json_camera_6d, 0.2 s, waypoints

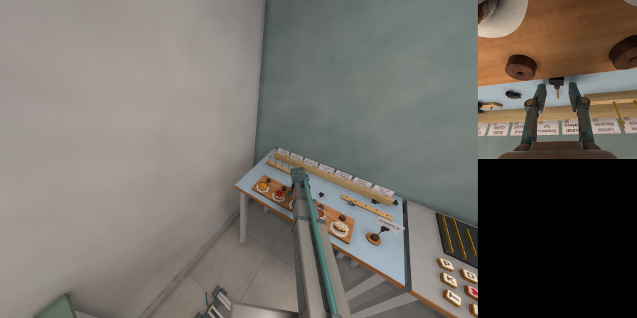R 388 180 1002, 37 45 81, -70 -45 56, 40. Base. Camera 794, 0 -78 -62
{"arm": {"position": [0.388, 0.180, 1.002], "rotation": [-0.616, 0.774, -0.148, -0.697, -0.447, 0.561], "gripper": 0.040}, "base": [0.000, 0.000, 0.000]}

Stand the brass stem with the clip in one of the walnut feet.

{"arm": {"position": [0.388, 0.188, 1.008], "rotation": [-0.621, 0.770, -0.144, -0.691, -0.451, 0.566], "gripper": 0.040}, "base": [0.000, 0.000, 0.001]}
